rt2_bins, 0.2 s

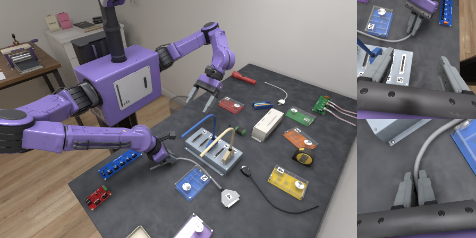R 424 -84 19, 24 49 -84, 90 -44 0, 13. L 416 88 190, -4 -71 -70, -100 7 -1, 80. Base. Camera 768 -433 681, -49 56 -67, 76 65 -1

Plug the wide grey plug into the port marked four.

0 128 128 128 128 128 128 254 128 128 128 128 128 128 38 128 128 128
